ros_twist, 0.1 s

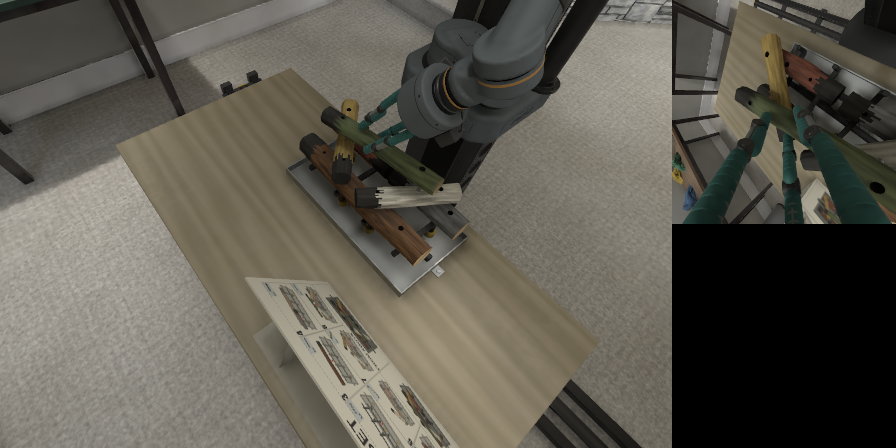R 388 66 226, 11 -57 -82, -93 23 -28, 41. Base. Camera 771 395 714, -34 -38 -86, -78 63 4

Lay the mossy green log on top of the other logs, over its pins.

twist: {linear: {x: 0.000, y: 0.000, z: 0.000}, angular: {x: 0.00, y: 0.00, z: 0.00}}
gripper: {position: 0.031}
cmd_vel: {linear: {x: 0.000, y: 0.000}, angular: {z: 0.00}}
